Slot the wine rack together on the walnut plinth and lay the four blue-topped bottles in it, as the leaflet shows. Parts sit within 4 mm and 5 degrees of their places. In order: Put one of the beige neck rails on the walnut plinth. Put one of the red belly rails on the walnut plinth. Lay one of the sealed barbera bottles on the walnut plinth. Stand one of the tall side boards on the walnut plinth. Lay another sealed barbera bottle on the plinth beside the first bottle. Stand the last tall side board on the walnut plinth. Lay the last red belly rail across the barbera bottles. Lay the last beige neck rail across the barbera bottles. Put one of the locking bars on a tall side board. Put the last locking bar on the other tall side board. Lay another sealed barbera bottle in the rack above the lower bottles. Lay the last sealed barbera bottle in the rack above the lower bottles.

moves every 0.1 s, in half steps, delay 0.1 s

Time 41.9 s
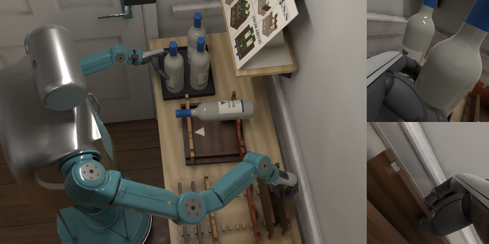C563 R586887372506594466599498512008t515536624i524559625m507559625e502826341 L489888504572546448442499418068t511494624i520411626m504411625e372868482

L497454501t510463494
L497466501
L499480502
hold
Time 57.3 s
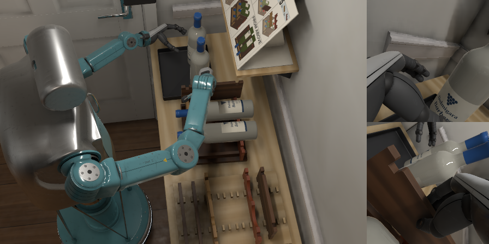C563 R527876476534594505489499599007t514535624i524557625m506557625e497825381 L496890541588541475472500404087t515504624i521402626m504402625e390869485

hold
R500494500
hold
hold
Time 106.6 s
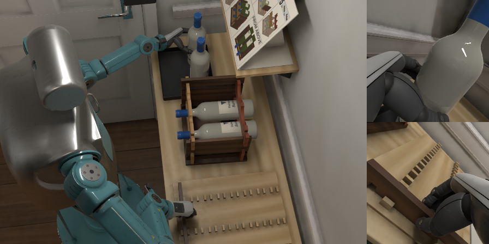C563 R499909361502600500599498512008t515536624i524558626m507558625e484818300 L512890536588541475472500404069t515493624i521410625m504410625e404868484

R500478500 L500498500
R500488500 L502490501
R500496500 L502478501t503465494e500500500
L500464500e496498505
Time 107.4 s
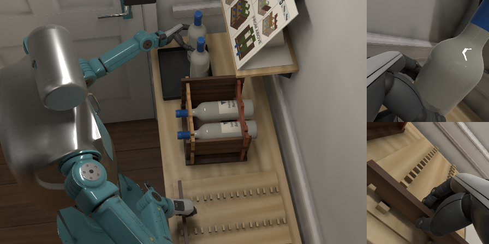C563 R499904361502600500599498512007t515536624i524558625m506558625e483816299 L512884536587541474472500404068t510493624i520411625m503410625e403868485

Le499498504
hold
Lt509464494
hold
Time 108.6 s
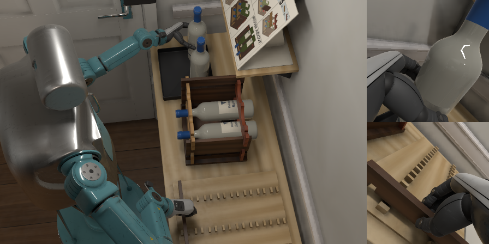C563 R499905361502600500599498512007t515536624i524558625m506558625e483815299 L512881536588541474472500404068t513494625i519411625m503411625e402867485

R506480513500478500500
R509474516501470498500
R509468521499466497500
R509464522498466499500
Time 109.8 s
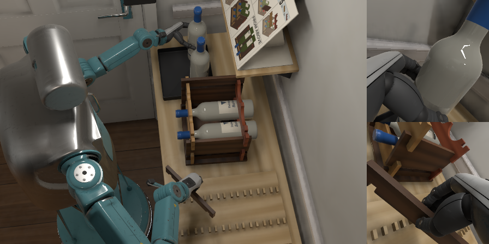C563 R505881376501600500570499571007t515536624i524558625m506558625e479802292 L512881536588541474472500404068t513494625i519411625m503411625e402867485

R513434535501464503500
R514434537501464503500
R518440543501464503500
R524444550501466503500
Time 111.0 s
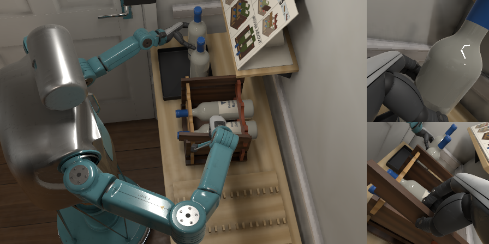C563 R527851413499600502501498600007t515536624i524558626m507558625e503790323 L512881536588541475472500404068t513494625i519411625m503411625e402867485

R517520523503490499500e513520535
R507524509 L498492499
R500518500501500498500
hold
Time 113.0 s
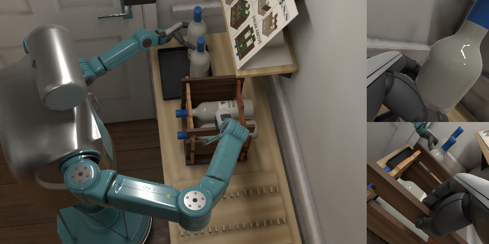C563 R531857420501600503493497600007t515536624i524558625m507558625e506794331 L512881536588541474472500404068t514494625i519411625m503411625e402867485

R499526497
R499528497
R498524499
R498522499
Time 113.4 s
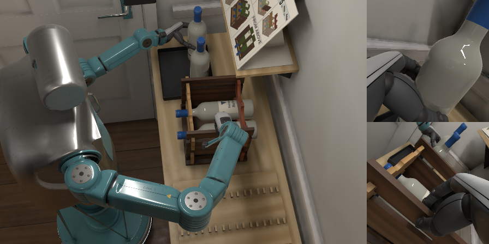C563 R531862420500600503493497600007t515536624i524558625m507558625e506797332 L512881536588541474472500404068t514494625i519411625m503411625e402867485

R499516497
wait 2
Rt501506498i499496499m500497499
Rt500499500i500499500m500499500 Lt506464493i501523498m501513499
R499500497i500501500m500501500
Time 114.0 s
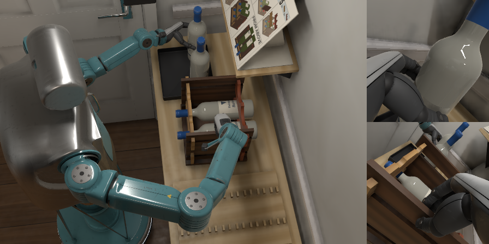C563 R531864420501600503493497600008t515535624i524558625m507558625e506798332 L512881536588541474472500404068t514494625i519411625m503411625e402867485

R499496497t500499500i500502500m500502500 L496492499
R499482497t500498500i500503500m500503500 L488484491504504500500
R499466497500502500500t500497500i500503500m500503500 L479474482511510500500
R492458488500504500500t500494500i500506500m500506500e496472483 L466460470518518498500
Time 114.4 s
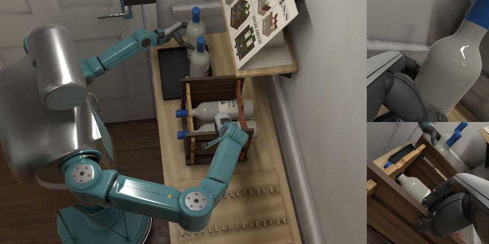C563 R531862420500600503493497600013t515533625i524561626m507561626e506798332 L511880535587542474470502405068t512494624i520411625m503410625e401868485

R486460474500510500500t500498500i500501500m500501500e490468469 L456452462522522498500
R476470450500518500500t500494500i500505500m500505500e480468445 L450444456524526498500
R468478432500524500500t500490500i500509500m500509500 L448440455526526499500
R459484421500528500500t500485500i500515500m500515500 L447440453527528497500
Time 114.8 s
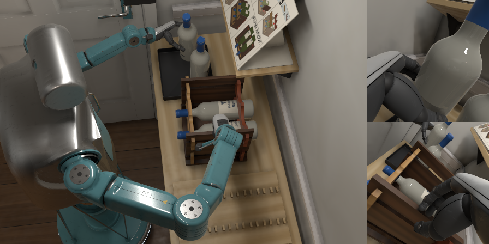C563 R528855413501600503503497600023t515528625i524566626m507566626e504791325 L502870527582546467455517412068t512494624i520411625m503411625e388867491

R457486416500530500500t500483500i500517500m500517500 L449442453527528497500
R457484416502530501500t500483500i500517500m500517500 L451442454527528497500
R457484416499530502500 L455442454525526496500
R459486421499528502500 L461446451524526498500
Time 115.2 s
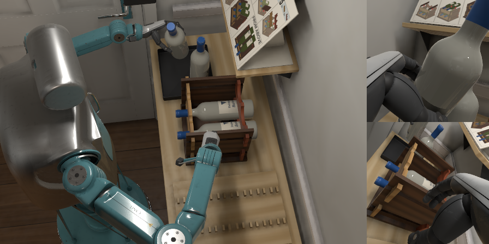C563 R519852395502600503525496597064t515508625i524586626m507586626e493789306 L491860517576552461440534428068t513494624i520412625m503411625e372860500

R464488431499526502500 L467448451527528497500t508463494
R474492450499518502500 L476452450527528497500
R484494468500512500500 L483454449526526499500
R493498485 L492456448526526499500
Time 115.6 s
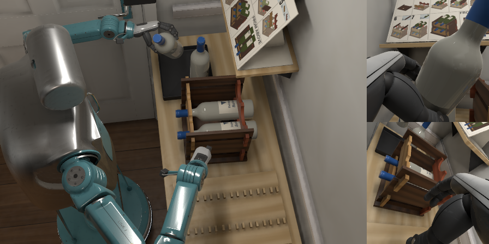C563 R512849382502600503540496591071t515504625i524589626m507590626e479792292 L485851506569559458428547449068t515495624i520412625m503412625e363849511

L497460445526526499500
L506462445525526496500
L512464445525526496500
L518466445526528499500t503462494m501510499
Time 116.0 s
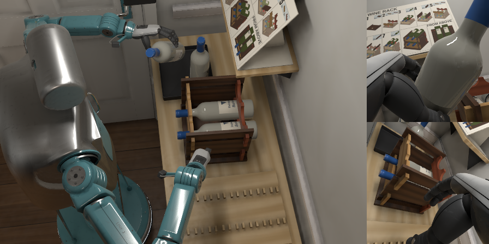C563 R511849381502600503542496591071t515504625i524589626m507590626e477793290 L485844494561566457421556473068t516495624i520413625m503413626e365842519

L522470446526526499500
L525474450527526497500
L526478454526526499500
L528480459526526499500
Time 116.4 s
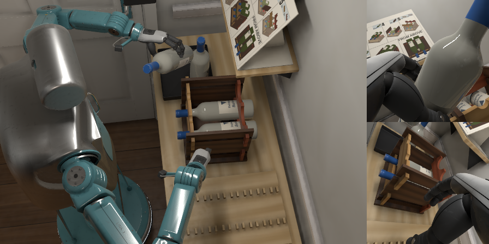C563 R511849381502600503542497591071t515504625i524589626m507590626e477793290 L490839483554574460419559501068t516496624i520413626m503413626e377837526

L531482462524526498500
L535488468525526496500
L536490473525526496500
L536494477526526499500
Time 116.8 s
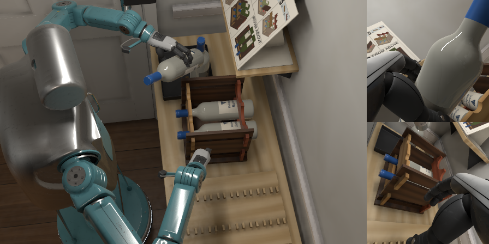C563 R511849381502600503542497591071t515504625i524589626m507590626e477793290 L497838475547581465423557528068t516496624i521413626m503413626e391835529

L539496481526526499500t502462494
L540498483525526496500
L540498485525526496500
L540500485527526497500
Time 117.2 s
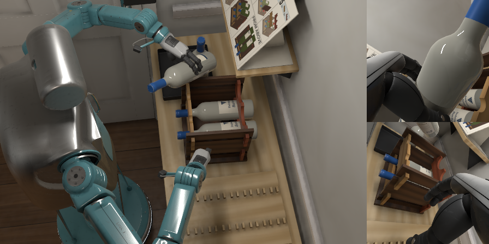C563 R512849381502600503542497591071t515504625i524589626m507590626e477793290 L505840471542586473431550553068t516496624i521413626m503413626e406833527

L540500483527526497500t500462493i500520498
L540500483526524499500
L540500485526524499500
L540500485527526497500
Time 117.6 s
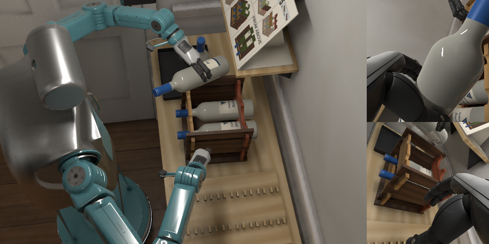C563 R512849381502600503542497591071t515504625i524589626m507590626e477793290 L514842468539591483444538573068t516495624i521413626m504413626e420830523

L540500485527526497500
L539500482526526499500
L539502482526524499500
L539502482527524497500
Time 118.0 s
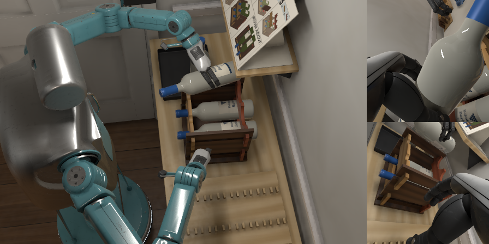C563 R512849381502600503542497591071t515504625i524589626m507590626e477793290 L523844465537593493460523589068t516495624i522412626m504412626e433825517

L538500484527526497500
L539500482526526499500
L539502482524524498500t500463494i499522498m500512498
L533502485522522498500
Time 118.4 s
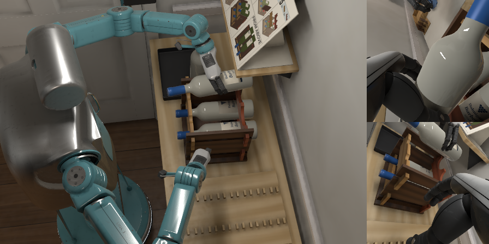C563 R512849381502600503542497591071t515504625i524589626m507590626e477793290 L532846462538592504479505598068t516494624i522412625m504412626e445819508

L525504490518518498500
R498498499 L513510494511510498500
L506516496507504498500
L501510498
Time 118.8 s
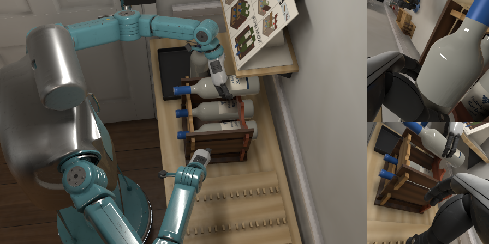C563 R512849381502600503542497591071t515504625i524589626m507590626e477793290 L537849460540591510490494599068t516494624i522412625m504412626e452815500

hold
hold
L496492499
L496494499
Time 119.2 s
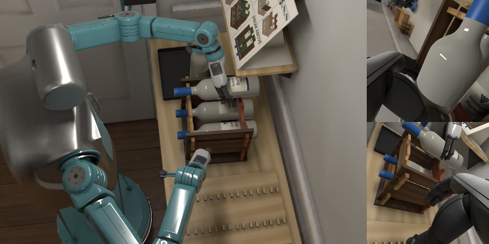C563 R512849381502600503542497591071t515504625i524589626m507590626e477793290 L537851460540591510490493599067t516494624i522412625m504412626e452816500

L499508502500504496500
L500524504500506494500
L500532504500504496500t499463494m501512498
L499530502501502496500
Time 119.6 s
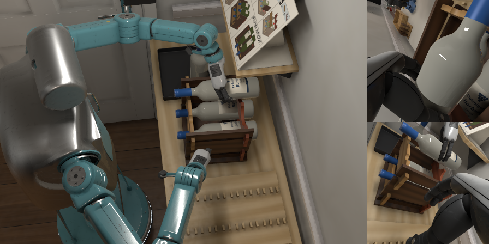C563 R512849381502600503542497591071t515504625i524589626m507590626e477793290 L538855460543590509492494600068t516494624i522412625m504412626e451818500

L498526499501502498500
L496520499
L498506499
L498498499
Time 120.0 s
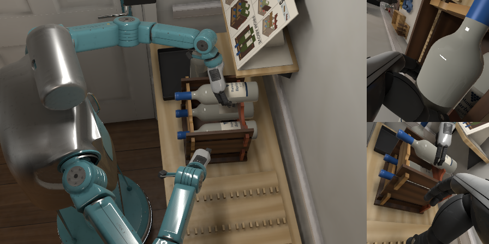C563 R512849381502600503542497591071t515504625i524589626m507590626e477793290 L538862461544590509493494600068t516494624i522412625m505411626e450822499

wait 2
L498500499t499481499i499511500m500506499
L498498499t501500500i500500501m500501500
Lt500501500i500499500m500499500
L500496500t500501500i500499500m500498500
Lt500501500i500498500m500497500
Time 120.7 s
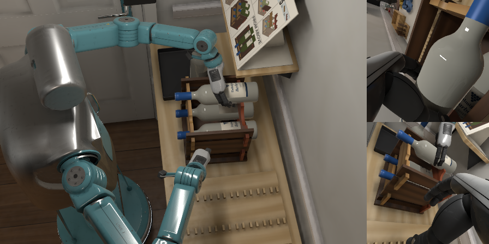C563 R511849381502600503542496591071t515504625i524589626m507590626e477793290 L538861460544589509493494600071t516497624i522410626m505411626e450822499

L498496499t500502500i500497500m500497500
L498480499t500507500i499494500m500495500
L498462499t499504500i499496500m499497500
L499450497497498501500t499501500i499499500m499500500
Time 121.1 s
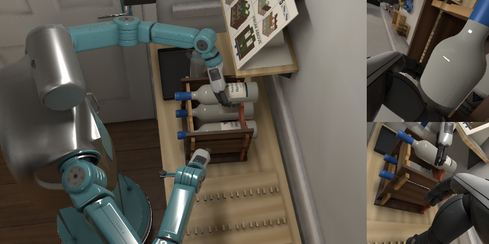C563 R511849381502600503542497591071t515504625i524589626m507590626e477793290 L538859460544589509493493600078t516500624i522406626m505407626e451821499

L498446499495496502500t500503500i500498500m499497500
L492460504490490503500t500503500
L486476508484486503500t500502500e485502529
L482488513479480505500
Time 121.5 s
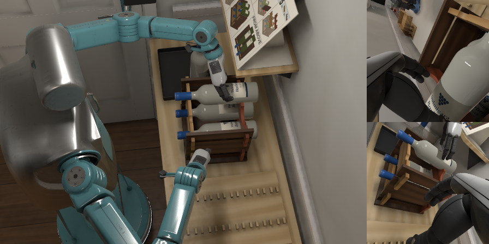C563 R511849381502600503542496591071t515504625i524589626m507590626e477793290 L537849460543590507490497599086t515504624i521403626m504403626e451817501

L480486514476476506500
L478486513474476507500
L478488513472476507500
L479488516473476505500
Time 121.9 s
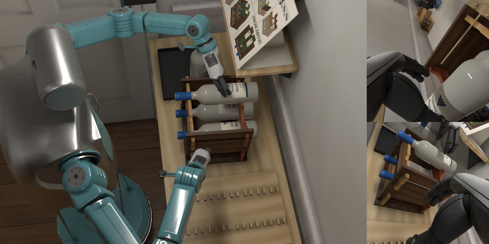C563 R511849381502600503542496591071t515504625i524589626m507590626e477794290 L533846463538592498473513596087t515504624i522402626m504403626e445821508

L479488516474476505500
L479486516474476505500
L477486515474476507500
L477488515474476507500
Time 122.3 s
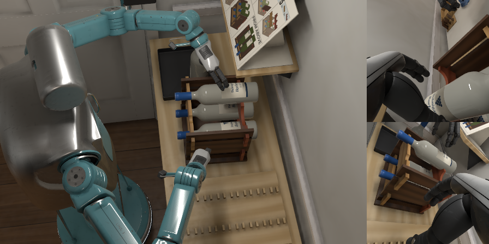C563 R511849381502600503542496591071t515504625i524589626m507590626e477794290 L528843465536592487456529585087t515504624i522402626m504403626e438825514

L477490515474476505500
L476490519474476505500
L475492523473476505500
L472494524472476507500
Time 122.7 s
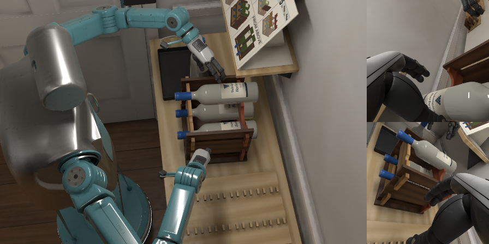C563 R511849381502600503542496591071t515504625i524589626m507590626e477794290 L523841469535591476440541568087t515504624i522402626m504403626e429829519

L469496525474476507500
L468498529474476505500
L467500532474476505500
L463502535474476507500
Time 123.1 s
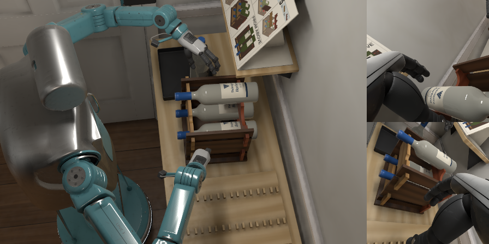C563 R511849381502600503542496591071t515504625i524589626m507590626e477794290 L517840474536586464427550547087t515504624i522402626m504403626e418833523

L461504537474476507500e434500522
L460506538474476507500
L459508542474476505500
L458512544474476505500
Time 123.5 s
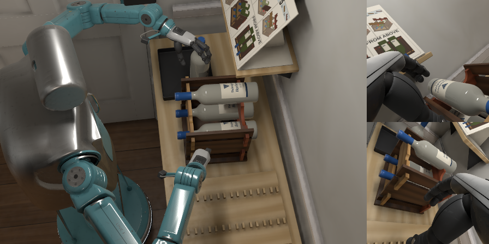C563 R511849381502600503542496591071t515504625i524589626m507590626e477794290 L509840482539580455418553523087t515504624i522402626m504403626e404833528

L457514546474476507500
L460518545474476507500
L465522542474476505500
L472528541474476505500
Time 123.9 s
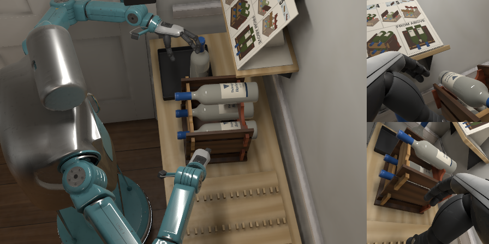C563 R511849381502600503542496591071t515504625i524589626m507590626e477794290 L500843491545573448414551497087t515504624i522402626m504403626e388832531

L477534538474476507500
L482540536474476507500
L487544536474476505500
L492550533474476505500
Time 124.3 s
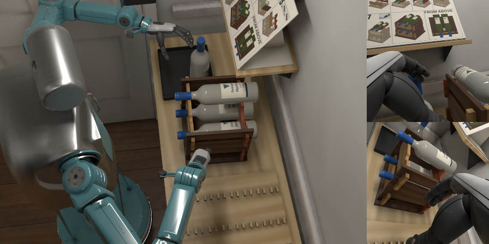C563 R511849381502600503542496591071t515504625i524589626m507590626e477794290 L495849499551564443414543472087t515504624i522402626m504403626e378830531

L497554531474476507500
L503560531474474507500
L508564529474474505500
L512570526474476505500
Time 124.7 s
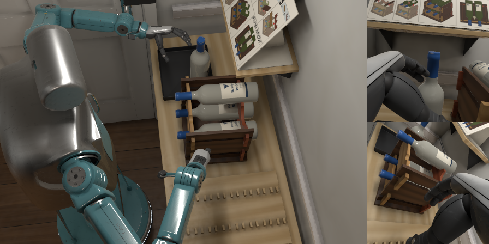C563 R511849381502600503542496591071t515504625i524589626m507590626e477794290 L495860506559555441420532449087t515504624i522402626m504402626e375838525

L514572525476476508500
L516574525476474508500
L516574525474474505500
L517568523476476506500
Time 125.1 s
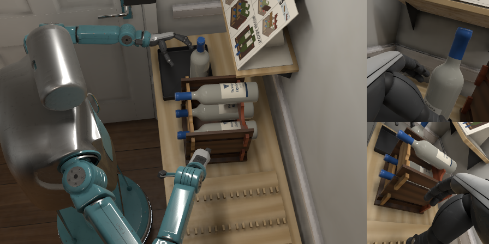C563 R511849381502600503542496591071t515504625i524589626m507590626e477794290 L498875512567548443429516431087t515504624i522402626m504402626e377851515

L514562520478480507500
L511546515483484504500
L507530509490488503500
L502516505
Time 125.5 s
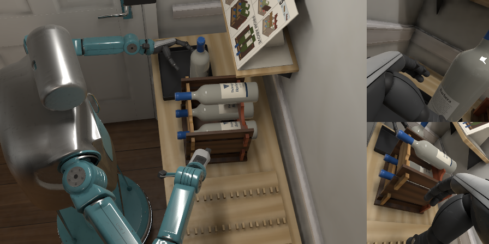C563 R511849381502600503542497591071t515504625i524589626m507590626e477794290 L501888516573541446440502420087t515504624i522402626m504403626e381858507

hold
L500500500500500500500
hold
L503500499
L511500493
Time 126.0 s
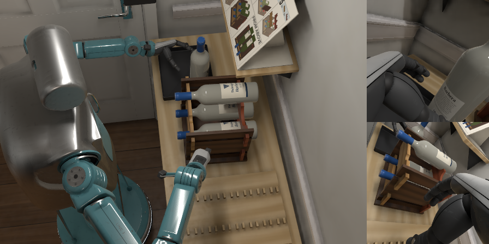C563 R511849381502600503542496591071t515504625i524589626m507590626e477794290 L501890516574541447442500418087t515504624i522402626m504403626e382859505

L522500487
L533500480
L540500474t500497500i500501500m500502500
L540500472t500495500i500504500m500504500
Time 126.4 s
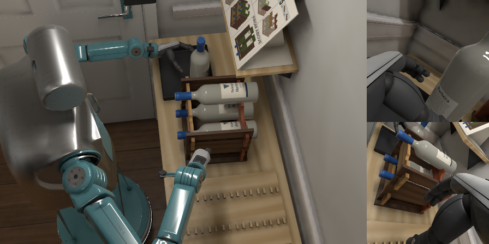C563 R511849381502600503542497591071t515504625i524589626m507590626e477794290 L506890514574541447442500418087t515504624i522402626m504402626e386861502

L540500474t500495500
L531500480t500495500i500503500m500504500
L520500486t500495500i500503500m500504500
L509500493t500495500i500503500m500505500
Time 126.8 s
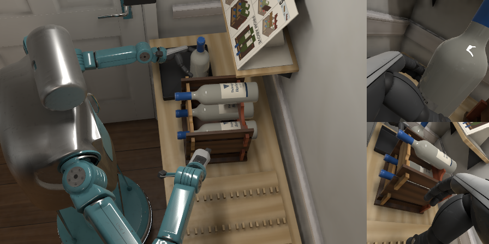C563 R511849381502600503542497591071t515504625i524589626m507590626e477794290 L514890508574541447442500418077t516499624i521406626m504407626e394864496

Lt500495500i500503500m500505500
Lt499500500i500503500m500499500
Lt500495500m500502499
Lt501481499i499510500m500506499
Lt502468496i499518500m500511499
Lt502465495i499522499m500513499
L502498501t502464494i499523499m501515499
L502488501m501515498
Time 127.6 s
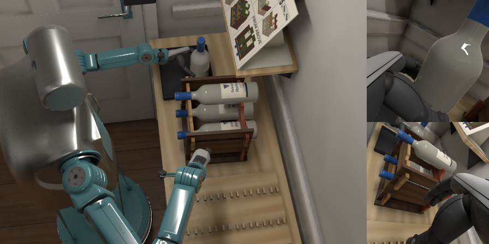C563 R511849381502600503542496591071t515504625i524589626m507590626e477794290 L515890507574541447442500418068t515493624i521410626m504410625e395865495

L500478500i500523498
L500464500
L501452503
L499456502t510463493
